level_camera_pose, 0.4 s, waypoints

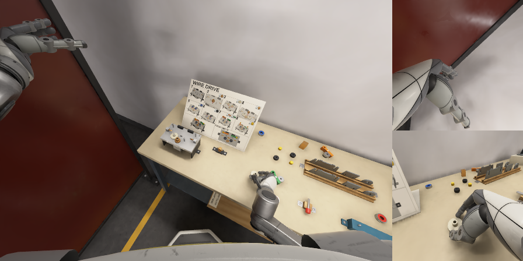R 305 759 316, -23 77 60, 94 2 33, 22, tips 14 24 134, 17 76 136, 6 47 80, -11 44 72. L -316 146 407, 51 10 85, 85 7 -52, 104, tips 9 10 133, 25 -112 135, 6 -113 135, -11 -113 131. Base. Camera 781, 0 78 62, 100 0 0
R576690329477577560594502533022t500500500i500500500m500500500r500500500 L421537352551510585585507448104t500500500i500500500m500500500r500500500 B500500500

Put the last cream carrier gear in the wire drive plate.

R576690330477577560594502533011t501507500i500491500
